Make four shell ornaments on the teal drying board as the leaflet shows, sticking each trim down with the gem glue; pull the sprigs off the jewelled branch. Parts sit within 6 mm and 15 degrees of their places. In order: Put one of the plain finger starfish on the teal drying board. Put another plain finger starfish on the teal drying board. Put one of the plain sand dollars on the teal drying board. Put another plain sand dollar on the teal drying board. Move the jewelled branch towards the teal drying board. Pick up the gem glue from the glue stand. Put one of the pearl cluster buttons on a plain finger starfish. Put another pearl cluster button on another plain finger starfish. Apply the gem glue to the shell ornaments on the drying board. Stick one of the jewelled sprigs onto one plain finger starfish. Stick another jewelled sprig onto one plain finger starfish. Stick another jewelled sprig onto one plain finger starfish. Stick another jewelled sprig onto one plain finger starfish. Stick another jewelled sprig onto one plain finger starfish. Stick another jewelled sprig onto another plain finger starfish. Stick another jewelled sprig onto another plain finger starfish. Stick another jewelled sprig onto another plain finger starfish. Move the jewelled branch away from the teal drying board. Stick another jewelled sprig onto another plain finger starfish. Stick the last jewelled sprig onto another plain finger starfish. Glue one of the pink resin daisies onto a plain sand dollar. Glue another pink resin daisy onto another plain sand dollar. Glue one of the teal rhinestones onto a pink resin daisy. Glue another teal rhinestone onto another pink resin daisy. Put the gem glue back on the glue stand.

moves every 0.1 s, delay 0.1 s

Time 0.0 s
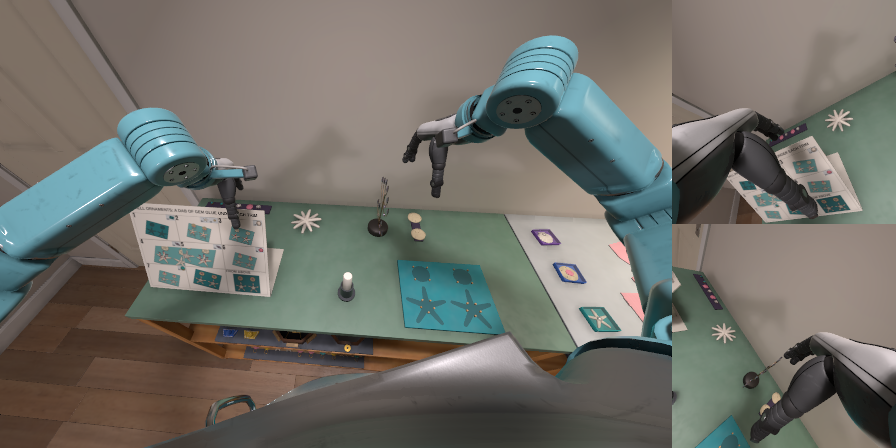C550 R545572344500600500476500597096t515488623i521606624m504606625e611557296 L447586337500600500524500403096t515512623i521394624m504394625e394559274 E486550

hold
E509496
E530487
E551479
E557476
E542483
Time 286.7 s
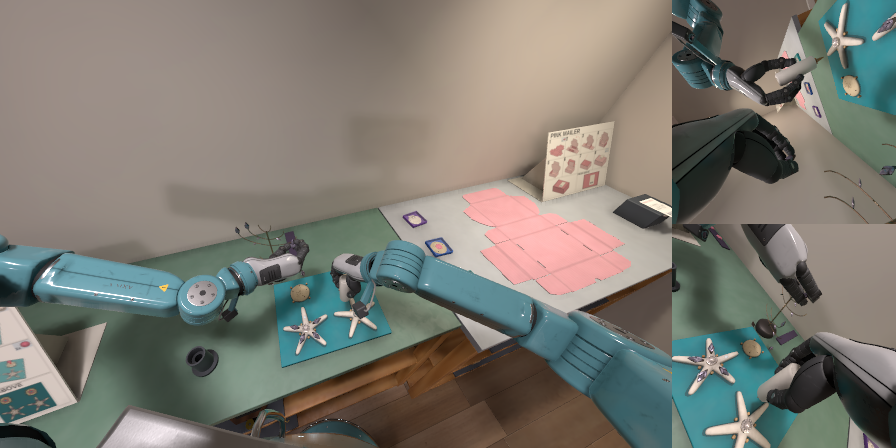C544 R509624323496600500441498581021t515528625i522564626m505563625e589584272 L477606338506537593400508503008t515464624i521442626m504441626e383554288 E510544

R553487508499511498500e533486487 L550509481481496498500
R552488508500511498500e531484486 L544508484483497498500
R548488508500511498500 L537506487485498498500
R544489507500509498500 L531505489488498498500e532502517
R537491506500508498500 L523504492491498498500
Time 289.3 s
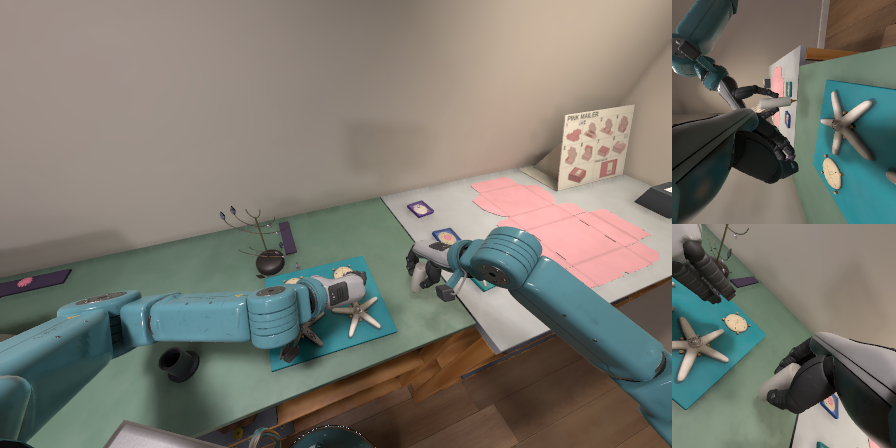C544 R549613322500600500468500595021t516528624i522564626m504563625e608586252 L505612319502570571401512492008t515464624i521442626m504441626e409590287 E510544

hold
L495508499496501501500
L489515497491502503500
L480522496484502504500
L473526494478501503500
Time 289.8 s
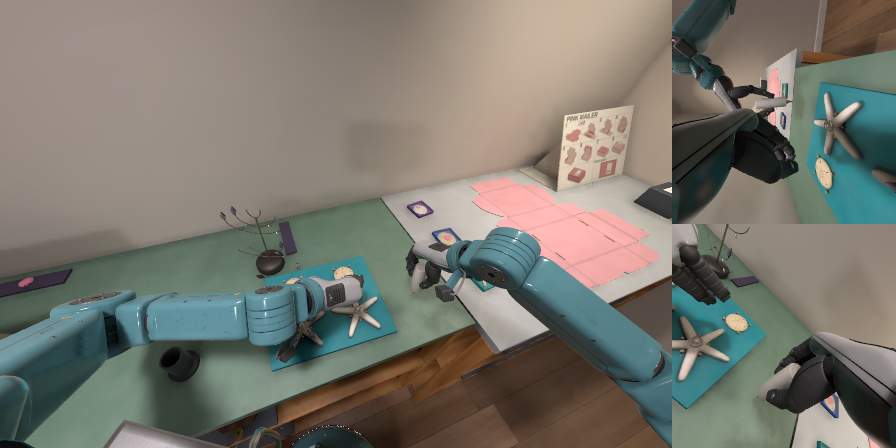C544 R549614322500600500468501595021t516528624i522564626m504563625e608586252 L503616318502574567401509492008t515464624i521442626m504441626e407589286 E510544

L465525491473498501500
L461520490470495499500
L462510492471492497500
L466503494473490495500
L474502496479490494500
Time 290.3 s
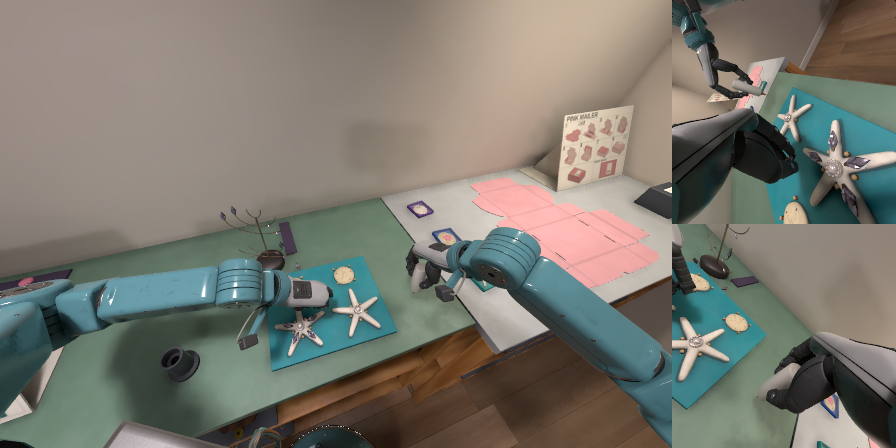C544 R549614322500600500468501595021t516528624i522564626m504563625e608586251 L485628313499597525401503484008t515464624i521442626m504441626e391577284 E510544

L483505499486491495500
L491510499492494497500
L497513499
L500511499499500500500
L500505500
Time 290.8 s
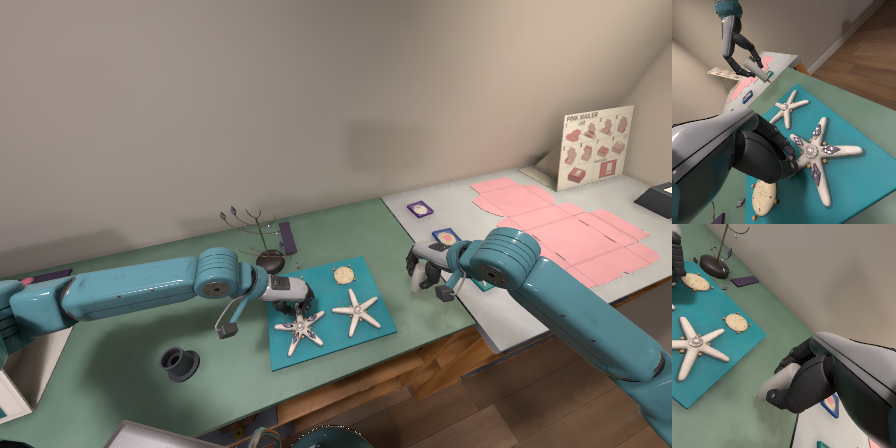C544 R549614322500600500468501595021t516528624i522564626m504563625e608586251 L477632311504600502404505471008t515464624i521442626m504441626e385573280 E510544

R500500500501500500500 L500502500
hold
hold
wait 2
L500501500
L500503500
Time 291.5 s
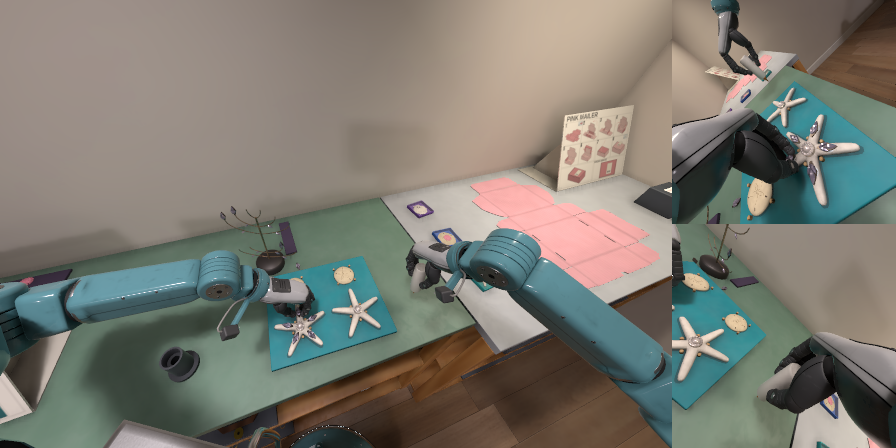C544 R549614322500600500468500595021t516528624i522564626m504563625e608586251 L477633311504600501404504471008t515464624i521442626m504441626e385573280 E510544

L500504500
L501505500
L501505500
L500505500
L499506500
